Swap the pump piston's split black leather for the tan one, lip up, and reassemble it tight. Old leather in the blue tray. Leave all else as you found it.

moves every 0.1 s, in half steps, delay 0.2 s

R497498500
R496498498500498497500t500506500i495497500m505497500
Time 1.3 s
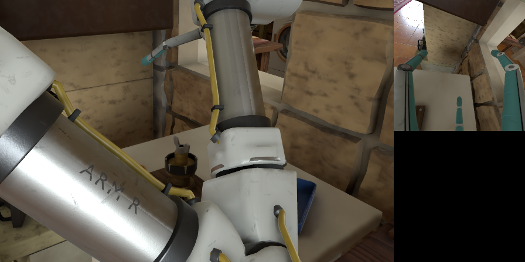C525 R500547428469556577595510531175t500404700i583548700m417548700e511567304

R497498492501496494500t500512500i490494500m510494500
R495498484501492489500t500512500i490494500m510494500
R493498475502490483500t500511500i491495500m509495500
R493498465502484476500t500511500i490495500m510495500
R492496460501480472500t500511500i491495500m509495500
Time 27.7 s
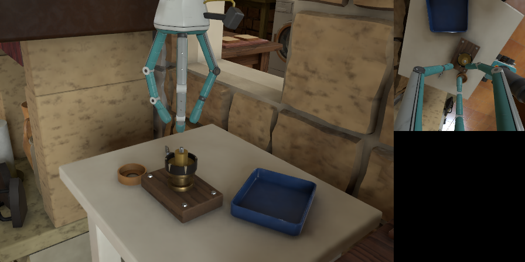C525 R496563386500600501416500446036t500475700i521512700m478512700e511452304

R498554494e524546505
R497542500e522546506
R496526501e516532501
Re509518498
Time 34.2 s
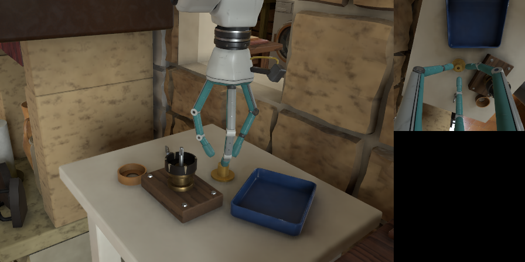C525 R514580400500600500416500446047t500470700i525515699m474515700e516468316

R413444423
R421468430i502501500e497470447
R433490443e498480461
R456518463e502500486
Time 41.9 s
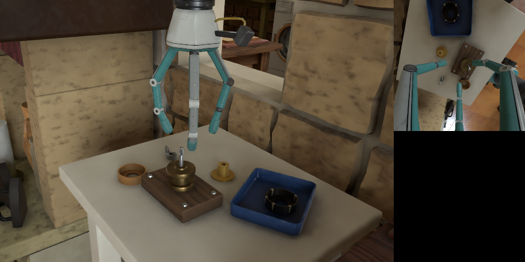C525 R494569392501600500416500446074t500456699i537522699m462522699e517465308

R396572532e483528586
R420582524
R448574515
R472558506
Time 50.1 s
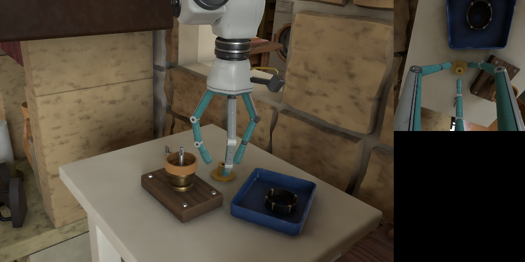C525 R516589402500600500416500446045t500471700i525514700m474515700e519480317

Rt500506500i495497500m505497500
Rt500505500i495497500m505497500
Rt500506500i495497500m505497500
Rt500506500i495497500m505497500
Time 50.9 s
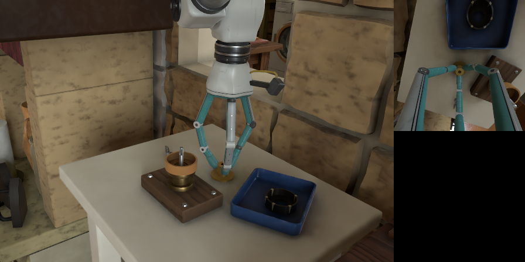C525 R516589402500600500416500446018t500485700i514508700m486508700e519481317

Rt500507497i490494496m510494496
Rt500511495i485492493m515491493
hold
hold
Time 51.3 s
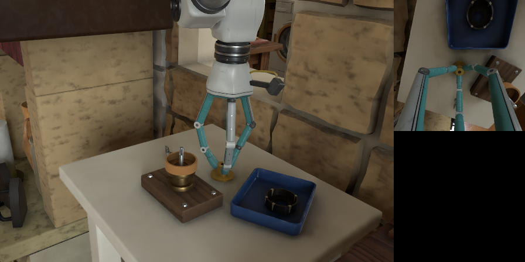C525 R516589402500600500416500446016t500486699i513507700m487507700e519481317

hold
R497486500t500510497
R497472500
R494442499e497474490
R490418493e495460481
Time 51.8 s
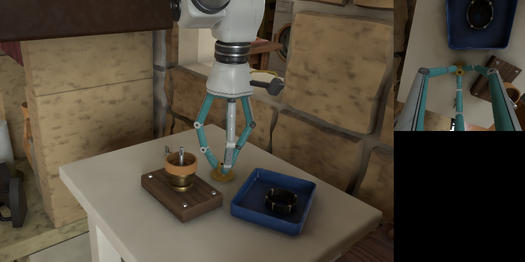C525 R516589402500600500416500446015t500487699i512507699m487507700e519480316

R475398481e494446469
R459390466e493440458
R441400449e495444444
R429416436e494448439
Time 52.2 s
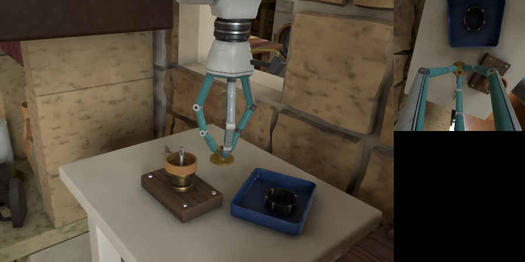C525 R514576400500600500416500446015t500487699i512507699m487507700e518472312

R421446430e497462437
R422468431e498476448
R439490446e500490464
R458502464
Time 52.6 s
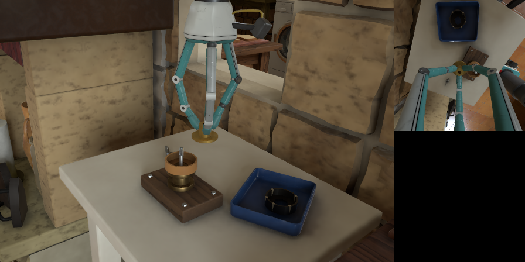C525 R503563390501600501416501446015t500487699i512507699m487507700e517464302

R475506481
hold
hold
Ri486494495
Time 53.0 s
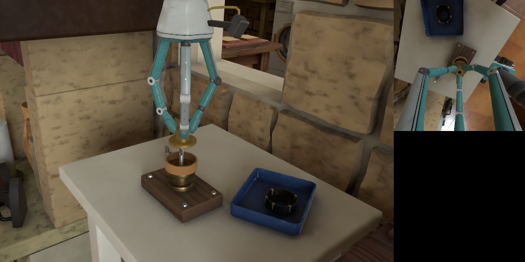C525 R496564384500600500416500446015t500487699i512507699m487507700e517463299

hold
hold
R500500500
R501502502
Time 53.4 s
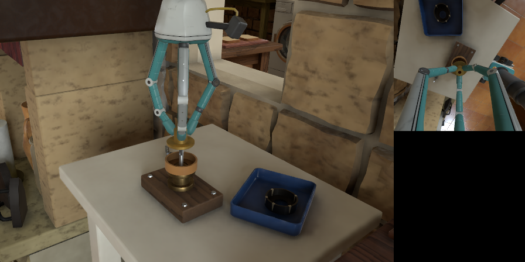C525 R496564384500600500416500446015t500487699i512507699m487507700e517463299

R501504502
R500506500
R497508500
R497512500
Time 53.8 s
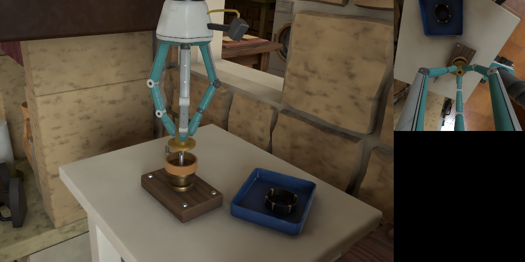C525 R497564384500600500416500446015t500487699i512507699m487507700e518464299

R497516500
R497522500
R497526500
R497530500
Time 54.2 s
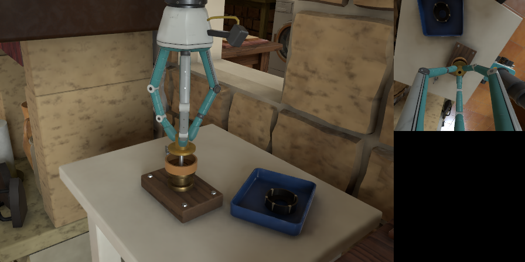C525 R496567384500600500416500446015t500487699i512507699m487507700e518465300

R497530500
R497526500e504512505
R498516501
Rt500509497m516492493
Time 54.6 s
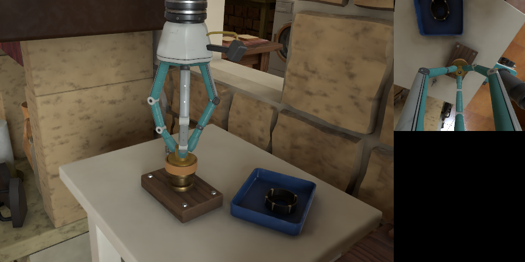C525 R497573384500600500416500446015t500487699i512507699m487507700e519468301

hold
R497498500
hold
hold
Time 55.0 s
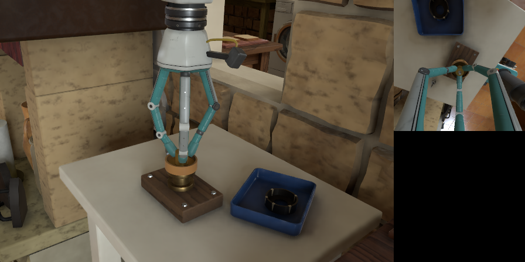C525 R497574384500600500416500446015t500487699i512507699m487508699e519468301

R497500500t500504499i493497498m508496498
Rt500501500i500500501m500500501
Rt500499500i501500500m499500500
R497498500t500498500i501501500m499501500
R497488500t500498500i501501499m499501499
R498472501t500497500i502502500m498501500
R497452502t500492500i507504500m493504500
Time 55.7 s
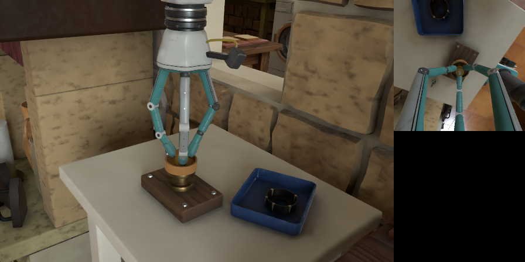C525 R497574384500600500416500446020t500485699i514508700m485509700e519468301

R496442508t500489500i510505500m491505500
R492452532t500491500e489478519
R485474559e487488553
R479502591t500498500e484502591
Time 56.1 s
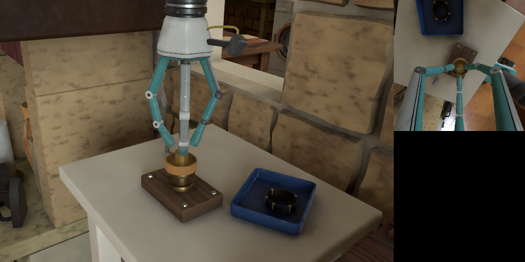C525 R496567385500600500416500446038t500475699i522513700m477513700e518465301

R475524615e479516614
R472546625
R472562622
R476578604
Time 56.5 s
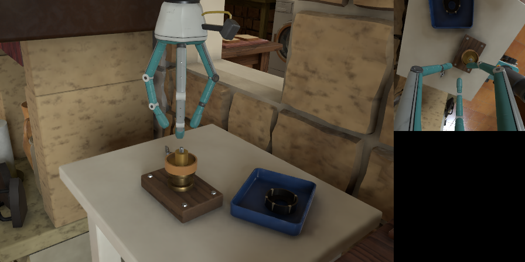C525 R494567399500600500416500446044t500472699i524514700m475514700e514466318

R482584582e480560586
R488574550e487550558
R492556526e493534533
R494532509
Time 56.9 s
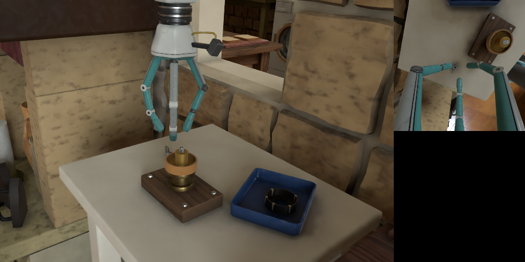C525 R490580416500600499416499446044t500472699i524514700m475514700e511475334

R497514502
hold
hold
R497498500
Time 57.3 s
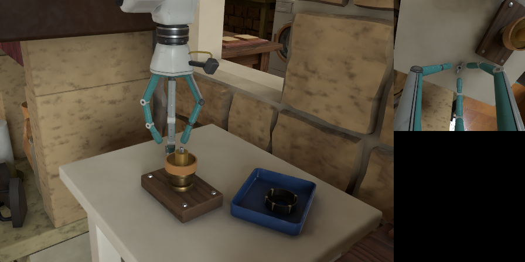C525 R490586418500600500416500446044t500472699i524514700m475514700e510477336

hold
R496504501500498500500t500504500i495498500m504497500
R496516501500494500500
R494528499500492500500t500504500i496497500m504498500
R496536501500492500500t500504500i496497500m504498500
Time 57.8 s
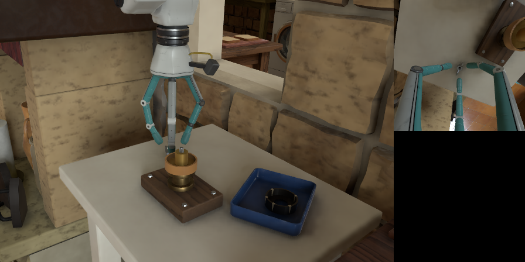C525 R490586418500600500416500446039t500474699i522513700m477513699e510478336

R496532501t500504500i496497500m504498500
Rt500504500i495498500m504498500
Rt500504500i495498500m504498500
Rt500504500i496498500m504498500
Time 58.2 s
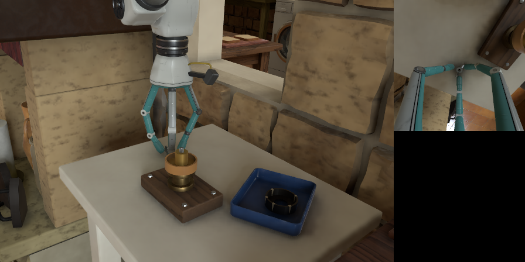C525 R489592418500600500418500442027t500479699i517509700m482510699e511482337

Rt500504500i496497500m504497500
Rt500504500i496497500m504497500
Rt500504500i496497500m504498500
Rt500499500i496497500m504498500
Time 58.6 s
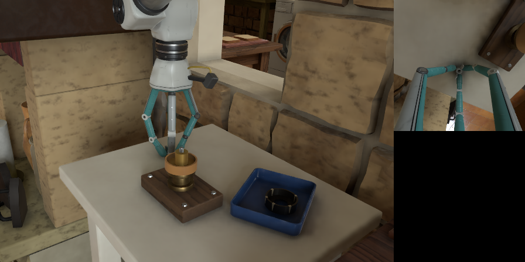C525 R489593418500600500418500442017t500484699i512507699m487507699e511482337

Rt500501499i498499499m502499499
Rt500505498i493496497m506496497
Rt500509497i491495496m509495496
Rt500508498
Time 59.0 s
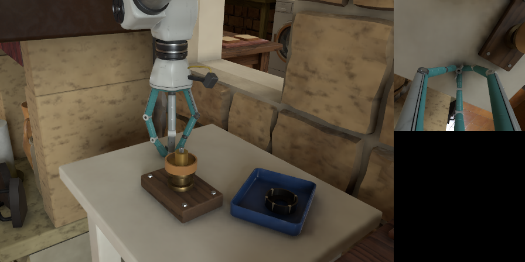C525 R489593418500600500418500442014t500485699i511506700m489506700e511482337

hold
Rt500506499
R497496500m508494497
R497486500
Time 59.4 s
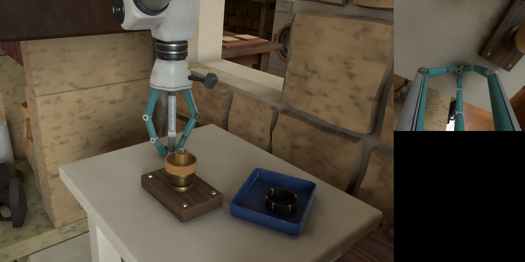C525 R489593418500600500418500442012t500486699i510506699m489506699e511482337

R498470497
R500440487e501464482
R502416470
R507402444
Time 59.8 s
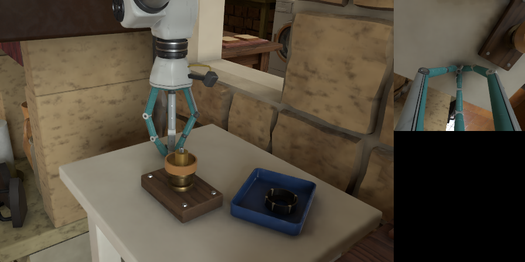C525 R489590418500600500418500442012t500486699i510506699m489506699e511479336

R512402417
R518414395e526446392
R520426384
R520446381
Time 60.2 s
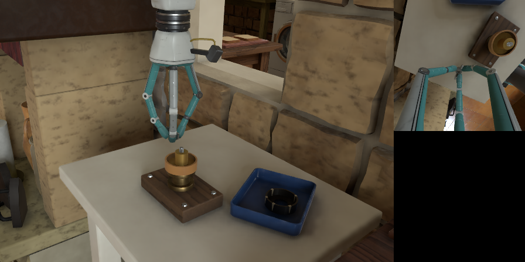C525 R491575409500600501418500442012t500486699i510506699m489506699e514469322

R518462388
R513484412
R508498441e507496444
R501504469e503500475
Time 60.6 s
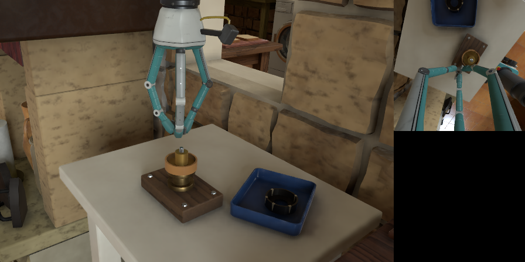C525 R495567390500600501418500442012t500486699i510506699m489506699e518465303

hold
hold
hold
hold
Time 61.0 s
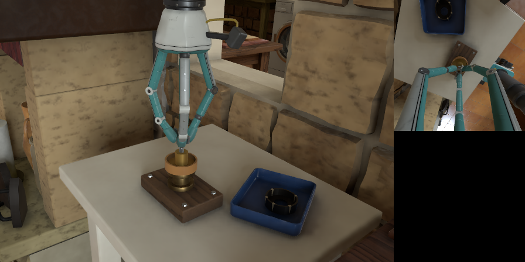C525 R496567384500600500418500442012t500486699i510506699m489506699e518465300

hold
R499500498
R500502497
R500506497
R499508498
R499508498
